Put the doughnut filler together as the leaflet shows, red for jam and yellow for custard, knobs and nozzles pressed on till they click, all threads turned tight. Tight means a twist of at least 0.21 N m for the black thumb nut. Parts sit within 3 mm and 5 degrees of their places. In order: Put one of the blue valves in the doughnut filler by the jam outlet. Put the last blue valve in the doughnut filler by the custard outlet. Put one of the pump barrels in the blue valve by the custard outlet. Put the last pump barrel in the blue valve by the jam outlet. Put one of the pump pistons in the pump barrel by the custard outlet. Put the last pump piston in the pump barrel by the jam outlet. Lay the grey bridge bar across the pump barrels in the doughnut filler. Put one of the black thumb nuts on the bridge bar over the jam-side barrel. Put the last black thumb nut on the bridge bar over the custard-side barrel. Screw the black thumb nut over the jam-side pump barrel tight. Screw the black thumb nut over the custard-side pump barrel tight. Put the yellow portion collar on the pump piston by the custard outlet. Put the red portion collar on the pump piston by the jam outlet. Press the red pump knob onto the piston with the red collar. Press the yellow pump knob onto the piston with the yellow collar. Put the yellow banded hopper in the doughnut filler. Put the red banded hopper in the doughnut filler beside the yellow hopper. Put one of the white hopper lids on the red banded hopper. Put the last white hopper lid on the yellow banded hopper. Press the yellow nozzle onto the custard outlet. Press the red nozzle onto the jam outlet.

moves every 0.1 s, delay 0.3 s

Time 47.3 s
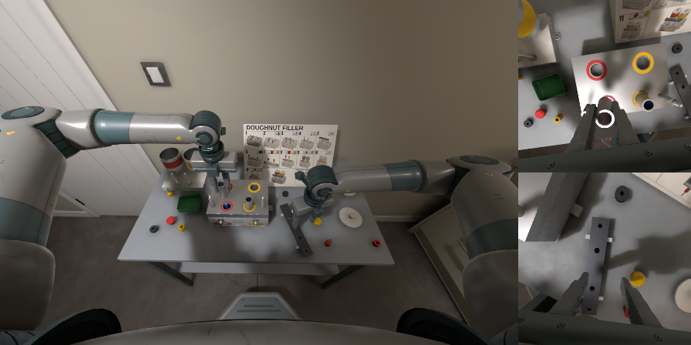C549 R547663325500600500594500534063e630581316 L471632340500600501600500500029e388558323 E500549

hold
L500504499
L500512499
L500521499
L500527499
L500525499
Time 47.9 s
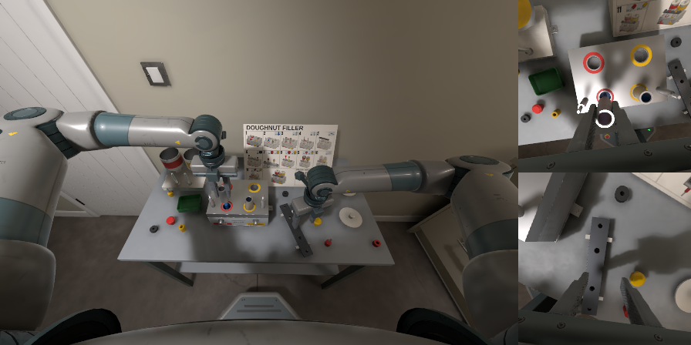C549 R547663325500600500594500534063e630581316 L472633337500600500600500500029e388558323 E500549

L500520499
L500513499
L500510499
L500512499
L500514499
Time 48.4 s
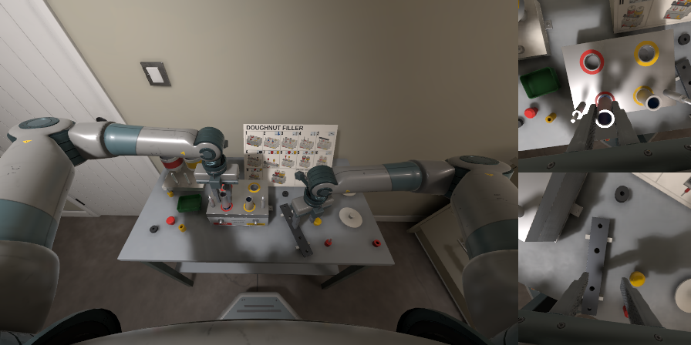C549 R547663324500600500594500534063e630581316 L472642337500600500600500500029e389564323 E500549

L500514499
L500511499
hold
hold
hold
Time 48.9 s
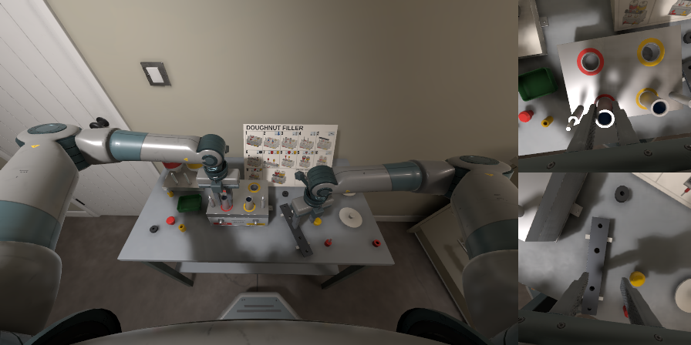C549 R547663325500600500594500534063e630581316 L472647337500600500600500500029e389568323 E500549

L500499499
hold
hold
L500500499500500500512
hold
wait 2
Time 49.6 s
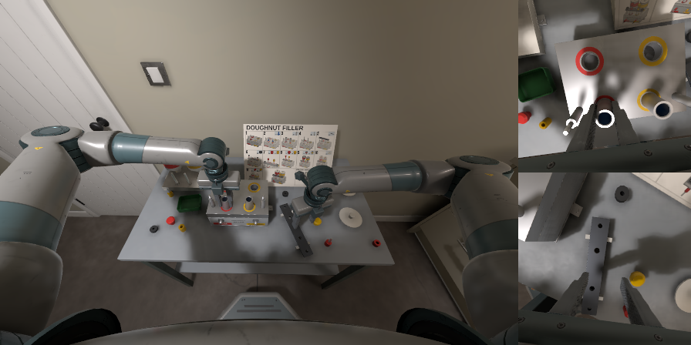C549 R547663325500600500594500534063e630581316 L472649337500600500600500500029e389569322 E500549

L500495499
L500487499
L499472499
L499455500e497472502
L492445504e490465498
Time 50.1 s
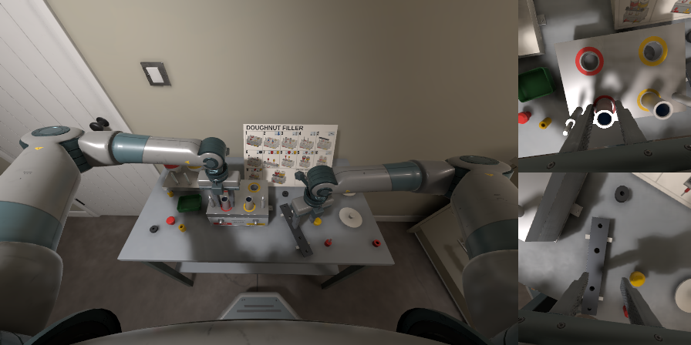C549 R547663325500600500594500534063e630581316 L472649337500600500600500500041e389569322 E500549

L482443513e483461493
L468455523500500500497
L456474533
L448492540
L444506542
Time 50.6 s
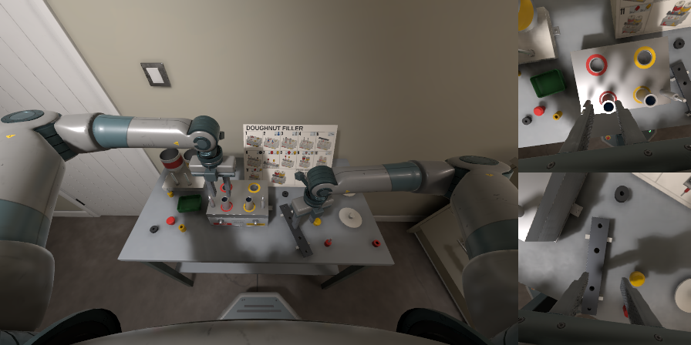C549 R547663325500600500594500534063e630582316 L469632339500600501600500500041e386559322 E500549

L444514543500500500496
L444519542
L445522541
L446524541
L446523541
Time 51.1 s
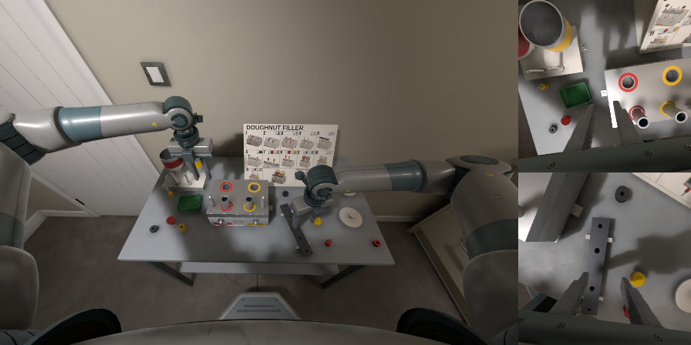C549 R547662325500600500594500534063e630581316 L449630355501600500600499500034e375555314 E500549

L446522541e496506496
L452517536e499504499
L462511529e501502501
L475505519e501503500
L487502510
